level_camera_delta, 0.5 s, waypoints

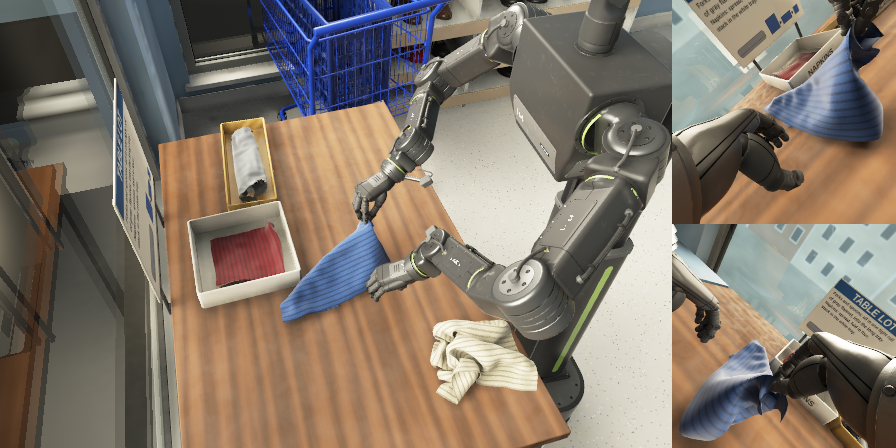R 40 954 887, -22 95 -24, -83 -31 -45, 0, tips 12 30 106, 16 41 105, 2 40 106, -11 39 102, -23 40 91. L 85 1024 739, -3 99 14, 100 3 1, 42, tips 13 -12 104, 18 -67 105, 3 -67 105, -11 -67 102, -24 -68 92. Base. Camera 1906, -2 74 68, 100 3 0

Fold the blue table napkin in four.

R508467501497500506500t504526489i500486494m502492495r500501500l500500500 L500500500500500500501t500500500i500500500r500500500l500500500 B500500500
